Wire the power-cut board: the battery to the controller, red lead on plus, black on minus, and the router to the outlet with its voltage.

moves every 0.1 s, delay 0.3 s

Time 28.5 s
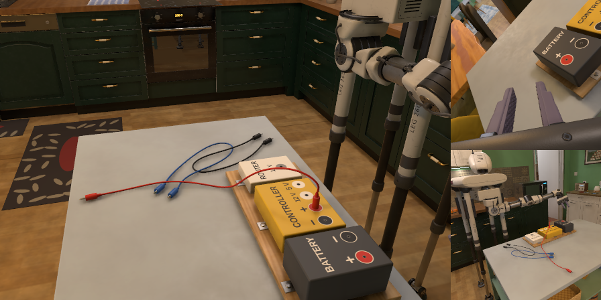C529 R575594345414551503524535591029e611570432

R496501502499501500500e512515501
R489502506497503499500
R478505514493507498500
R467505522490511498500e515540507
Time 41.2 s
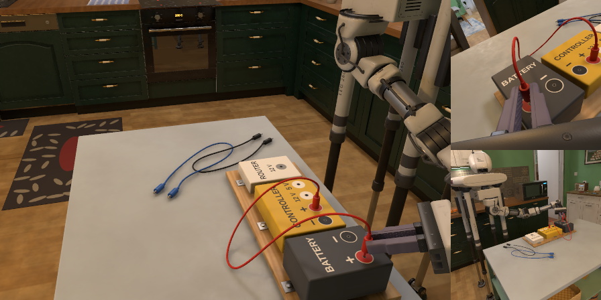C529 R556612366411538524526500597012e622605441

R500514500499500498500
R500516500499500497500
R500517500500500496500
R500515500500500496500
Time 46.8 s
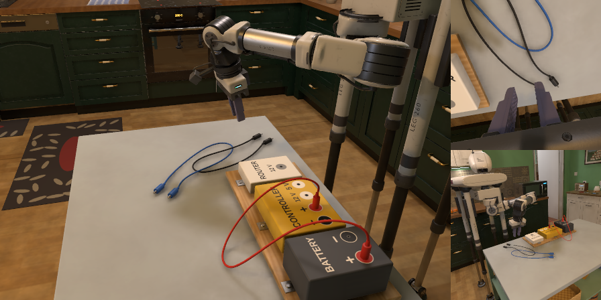C529 R506613491525596514463496593025e566558436

R498516508501499496500
R500509502
hold
hold
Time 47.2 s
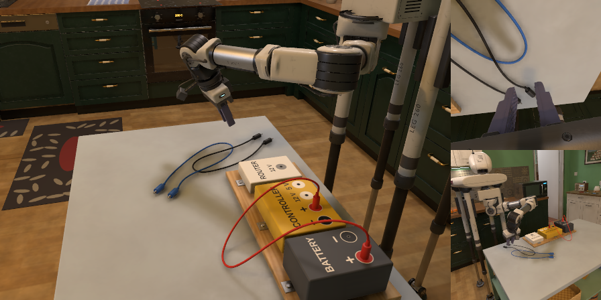C529 R502623502538591517458501591025e554564440

hold
B498498502
B494492510
R500500500 B489484521
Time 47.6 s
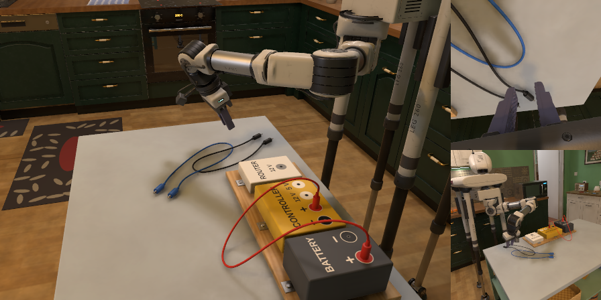C529 R502624502538591518458500591025e554564440

B484477532
B479470540
B476465546
B474461551
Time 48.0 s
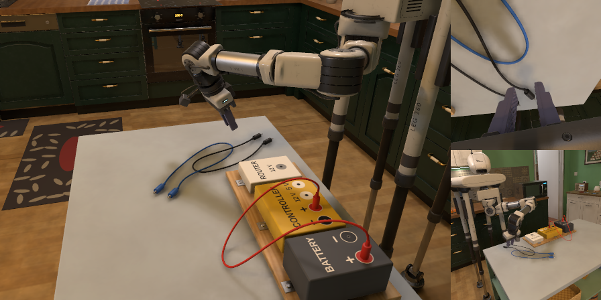C529 R505624501537591520453500589025e561564442

B473460553
B474461552
B476464548
B478468543
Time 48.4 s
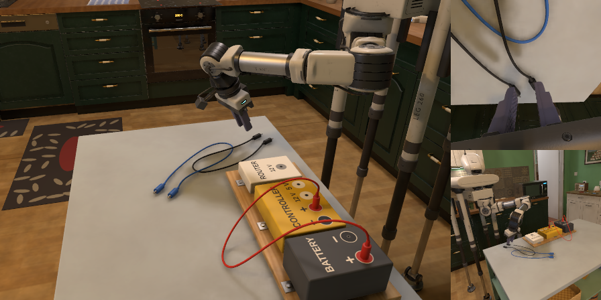C529 R516624500534591525441500581025e580564450

B482474535
R500500500 B487481526
B493489515
hold
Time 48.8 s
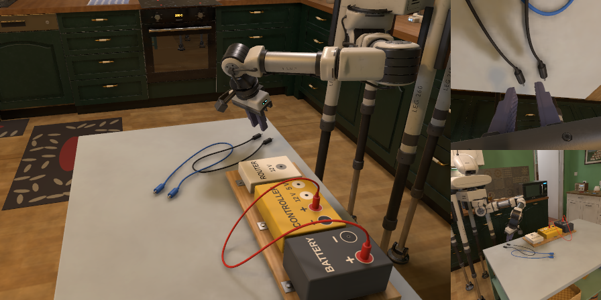C529 R526624500530591529431500572025e596564459

hold
hold
hold
hold
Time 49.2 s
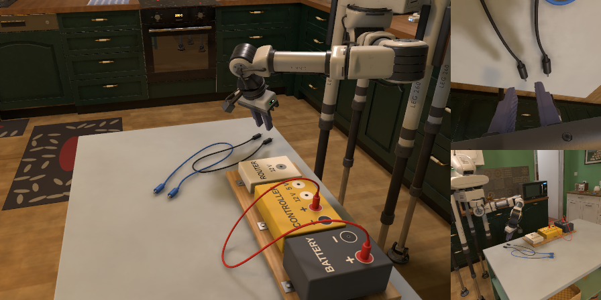C529 R527624500529591530429500570025e598564460

hold
R501505501
R503511502
R505519504
R506524504
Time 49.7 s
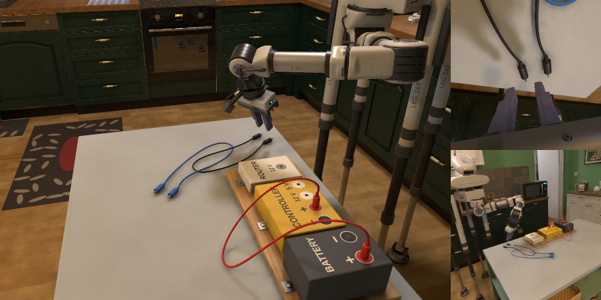C529 R527625500529591530429500570025e598565460

R505523503
R502518502
R500512501
R500507500
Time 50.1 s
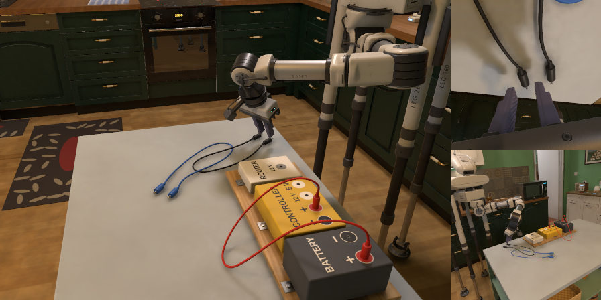C529 R529633502530591530429500570025e599569460

R500504499
hold
R500501500500500500475
hold
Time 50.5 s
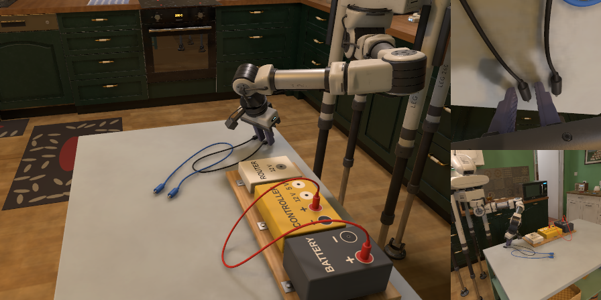C529 R530638502530591530429500570025e599571460

hold
hold
hold
hold
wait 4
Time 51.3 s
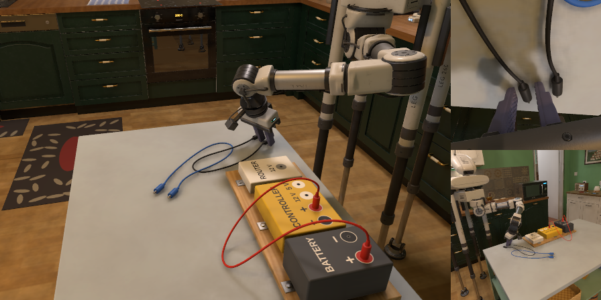C529 R530638502529591530429500570013e599571460

R500500500
R500497500
R500493500
R500486500500501501500
R499481500499502503500
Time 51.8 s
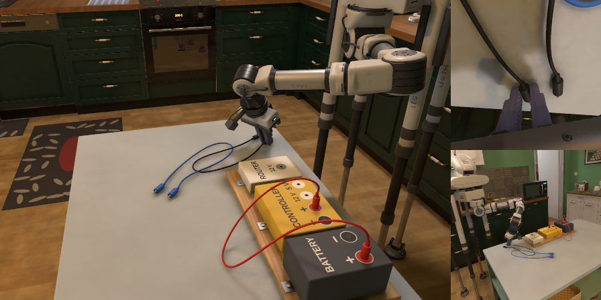C529 R530637502530591530429500570013e599571460

R498478500498504507500
R498478499497505510500
R498478498497506512500
R498480499497506511500
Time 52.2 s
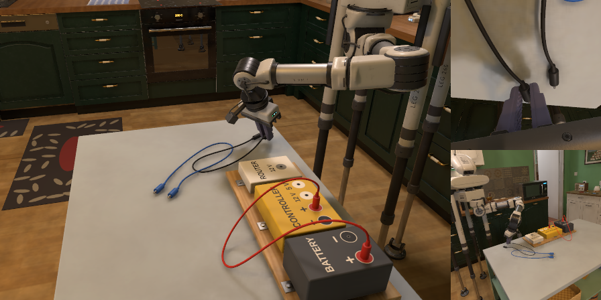C529 R530631502527592528431498572013e601566460

R498485500498505509500
R498490500499503506500
R499495499
hold
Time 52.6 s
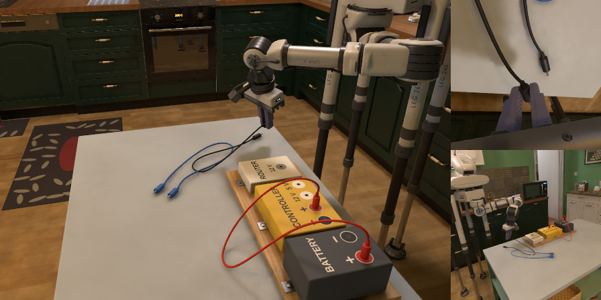C529 R528622501512597522439490578013e608563460

R500500500500500500500
hold
R500499500
R500495498499501501500
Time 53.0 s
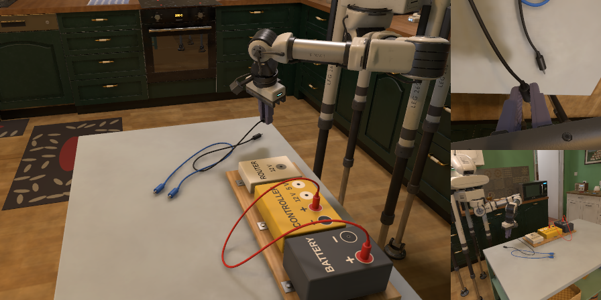C529 R528620501510597522440489579013e609562460

R501487496499502503500
R501473491498503506500
R502460486498504509500e520491503
R502452483497506511500
R501450481497506511500
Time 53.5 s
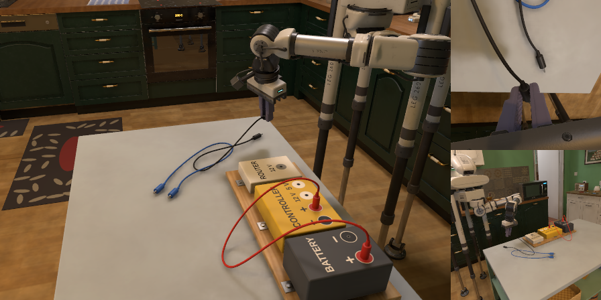C529 R528614499506598520442487581013e612560461

R501448481497506511500
R501449481497506511500
R503452480497506511500
R503457476497506511500
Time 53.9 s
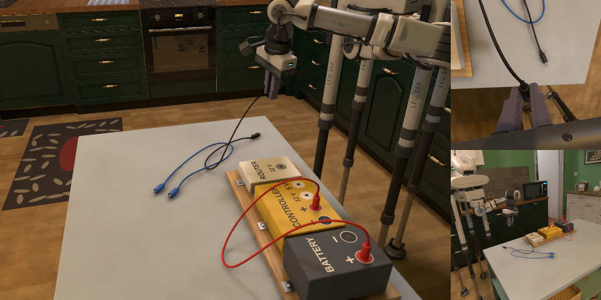C529 R529592491491598515452482586013e621555463

R505471466497506511500
R507485456497506512500
R509495449497506512500
R510498447497506511500
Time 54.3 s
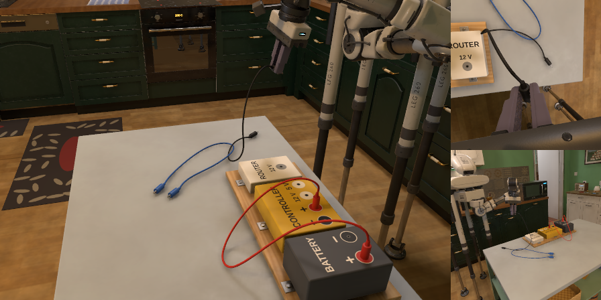C529 R531575480476596512464479591013e628554465

R510499447497506511500
R510499446496506512500
R510499446496505512500
R510499447497505511500
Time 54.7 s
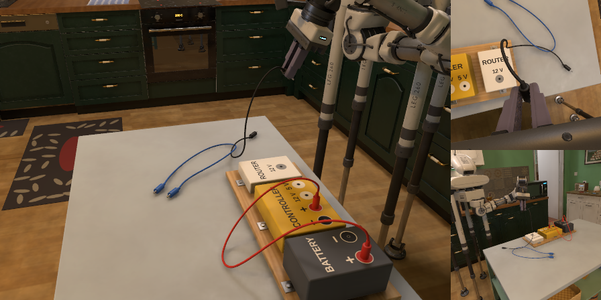C529 R535573458461591512476478594013e636564465

R510499447497506511500
R510499447496506512500
R510499447496506512500
R509502449497506511500
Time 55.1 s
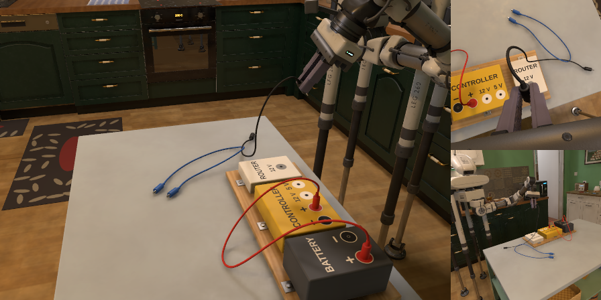C529 R539572435447584512488479597013e638572465

R508511455497506511500
R506523463496506512500
R505536470496505512500
R504544476497505512500
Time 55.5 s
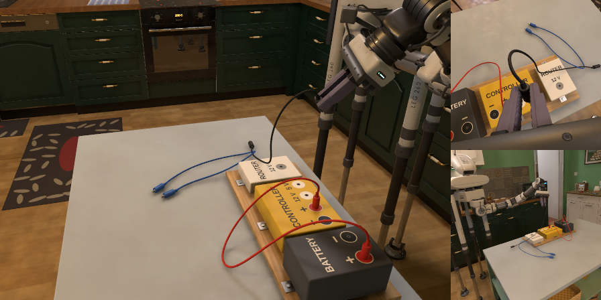C529 R544576411433573514502483599013e634577464

R504547478497506511500
R503547479496506511500
R502544482496506511500
R502540487497506512500
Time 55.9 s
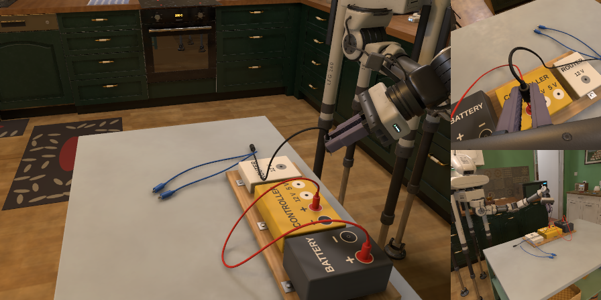C529 R546594400422561517513489599013e632591465

R501532492497506511500
R500525497497505510500
R499516500498504507500
R500508501499502504500
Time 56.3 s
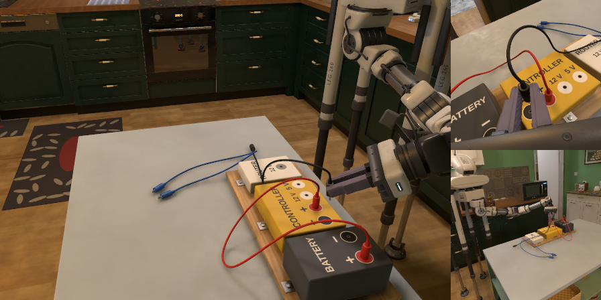C529 R547609396415549521522496597013e628601466

R500503501
R500501500500500501500
hold
hold
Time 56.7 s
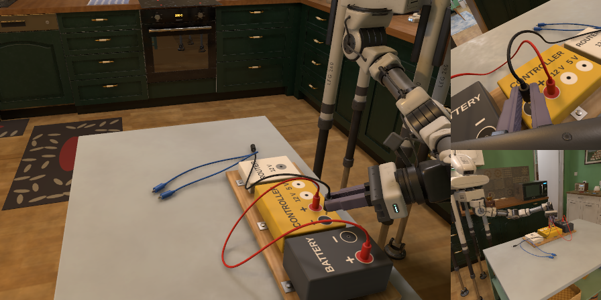C529 R546614396413543523526500597013e627605467

hold
hold
R500502500
R500504500500500501500
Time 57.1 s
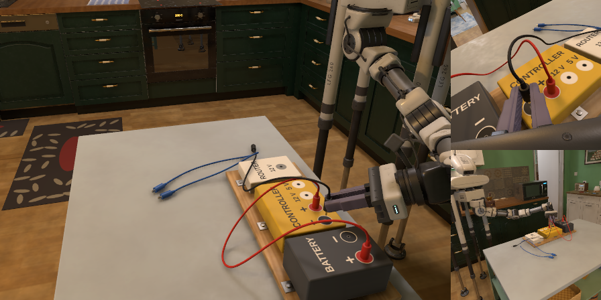C529 R546614396413543523526500597013e626605467

R500506500
R501506501500500502500
R501507501
R500506500
R500504499
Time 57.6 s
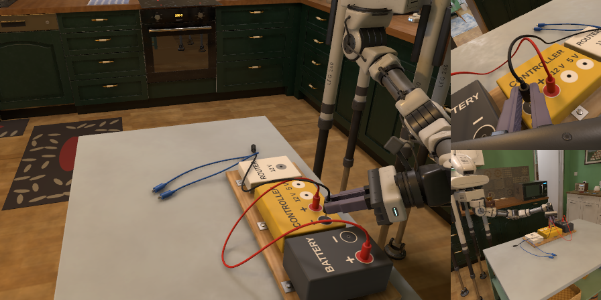C529 R546616396412542523526500597013e626607467

R500504500
R500509500500500498500
R500514500500500497500
R500516500500500497500
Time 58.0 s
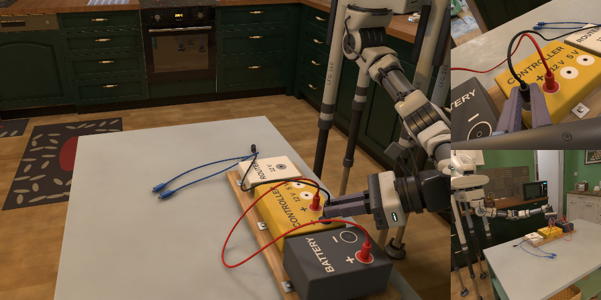C529 R547618396412541523526500597013e626608468

R500518500500500496500
R501514500
hold
R500509500500500498500
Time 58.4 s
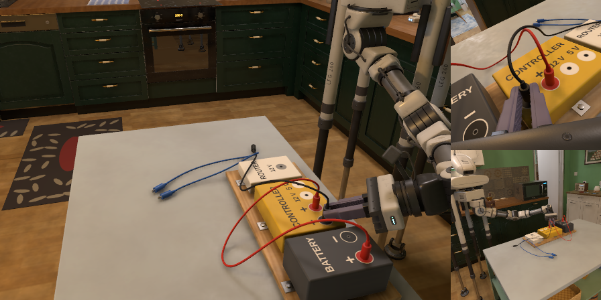C529 R546621396412542523526501597013e626608468

R500504500501500499500
R500501500501501499500
R500498500500501500500
R500498500500500500500
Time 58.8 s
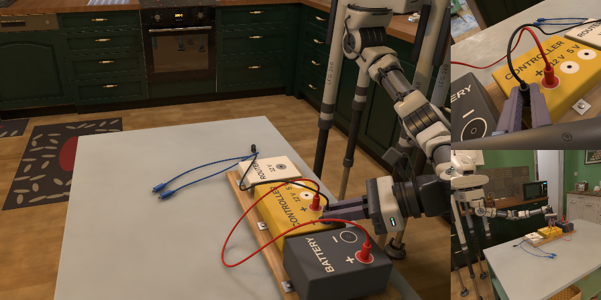C529 R547621396412541523525501597013e626609468

hold
hold
R500498500500500500516
hold
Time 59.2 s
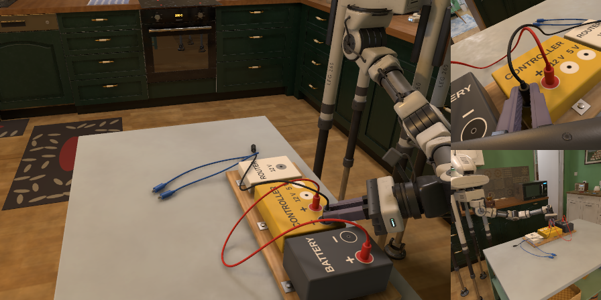C529 R546621396412541524526500597013e626608468

hold
hold
hold
hold
R502501500
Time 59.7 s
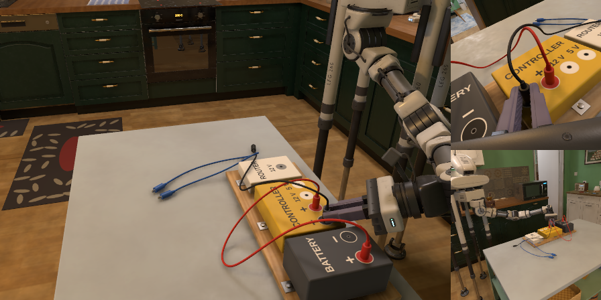C529 R546620396412542524526500597016e626608467

R505499499
R510493497500499500500
R515487496501498498500
R516479496504495495500
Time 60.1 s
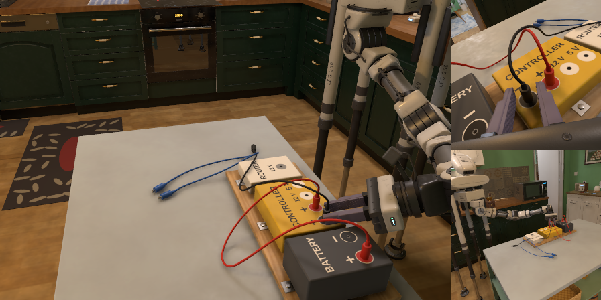C529 R547620396412541524526500597029e626608468

R513472496506492492500
R509468499508490490500
R504468504509489489500
R499471510508489488500
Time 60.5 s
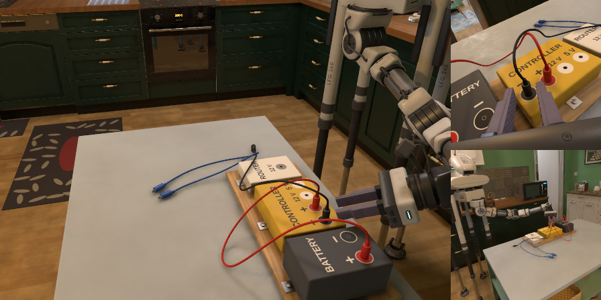C529 R553613394413545521521495598029e631603467

R494474517508489488500e513489502
R490479524509488489500e513493503
R488486528509488489500e512494503
R488493531509489488497
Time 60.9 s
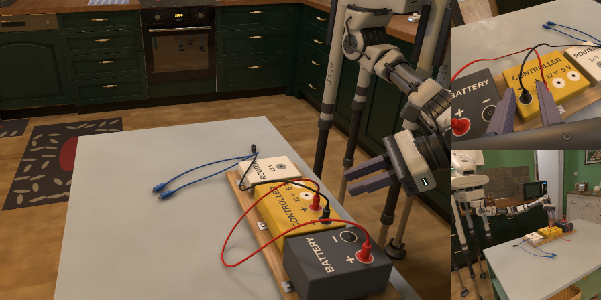C529 R553598398420559512500480598029e637596467

R487498533509489488500
R486501534509488489500
R486502534509488489500
R486502535509489488500
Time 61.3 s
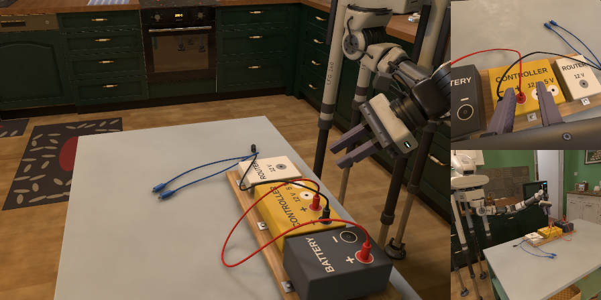C529 R549594409428569508482470594029e642593469

R486502535509489488500
R486501535509489489500
R487501535509489489500
R487501535509489488500
